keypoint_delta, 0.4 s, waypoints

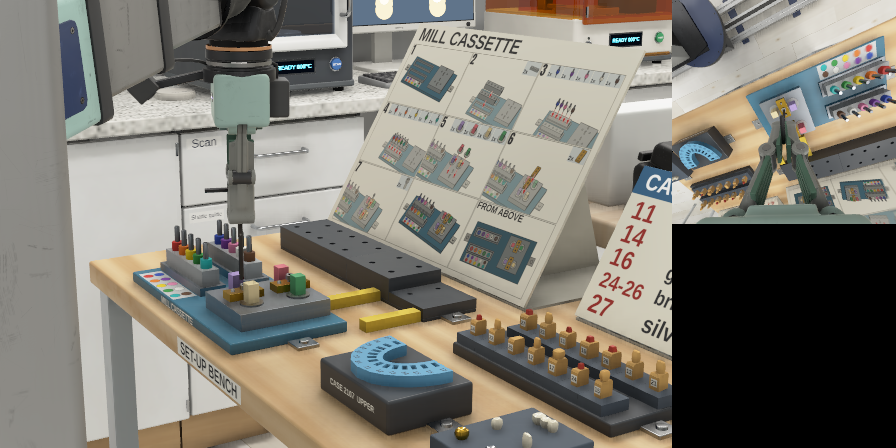R -95 265 1074, -1 100 0, -16 0 99, 3. Camera 390, 0 25 97, 100 1 0

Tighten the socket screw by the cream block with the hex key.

R500507500499501504501501495
